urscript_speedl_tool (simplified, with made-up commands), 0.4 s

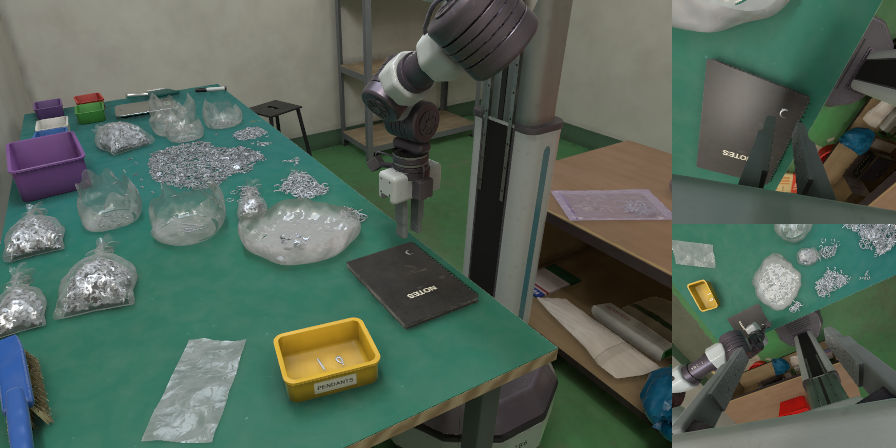R -22 24 961, 0 100 0, -27 0 96, 104. L 114 499 842, 0 100 -1, 84 0 54, 23. Camera 1303, -2 49 87, 100 5 0

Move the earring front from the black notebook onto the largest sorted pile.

right: speedl(in_tool([-0.002, 0.003, -0.001, 0.00, 0.00, 0.00]), a=5)
right: rq_move(0)
left: speedl(in_tool([-0.002, -0.005, 0.005, 0.00, 0.00, 0.00]), a=5)
left: rq_move(198)
